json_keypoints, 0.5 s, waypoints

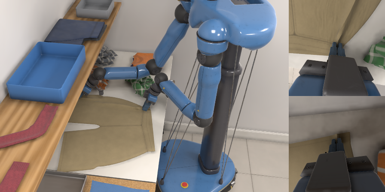R 705 -210 780, 64 -10 -76, -16 -99 0, 6. L 316 -49 780, 37 -7 -93, -18 -98 0, 7. Base. Camera 595 1484 2083, -14 -78 -62, -99 16 2
{"right": {"points": [627.5, -197.5, 871.4, 706.9, -196.7, 780.5, 702.7, -222.5, 780.4]}, "left": {"points": [272.0, -40.9, 890.8, 313.9, -62.7, 779.7, 318.7, -36.2, 779.6]}, "base": [0.0, 0.0, 0.000]}

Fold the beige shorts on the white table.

{"right": {"points": [628.1, -192.0, 884.9, 707.5, -191.6, 793.9, 703.3, -218.0, 794.0]}, "left": {"points": [271.4, -38.9, 893.2, 313.1, -61.6, 782.2, 317.7, -36.0, 781.8]}, "base": [0.0, -0.1, 0.000]}
